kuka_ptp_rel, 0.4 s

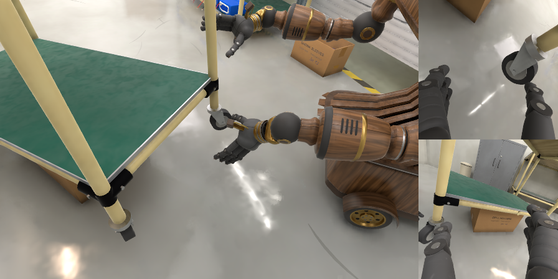R joints 6 6 84 86 -56 -16, 614 -89 380, 57 81 -13, 79 -49 38, 126, tips 0 -75 145, 23 74 147, 0 74 147, -23 74 147. L joints -17 1 97 30 -42 87, 471 167 183, 63 -33 -71, 4 -89 45, 126, tips 0 76 145, 23 -74 146, 0 -74 147, -23 -74 147. Torso joints 278. Camera 378 721 743, 19 -67 -72, -94 -33 6

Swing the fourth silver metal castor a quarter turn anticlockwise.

L: PTP_REL {A1 2.98, A2 -1.82, A3 -7.81, A4 1.43, A5 4.95, A6 0.54}
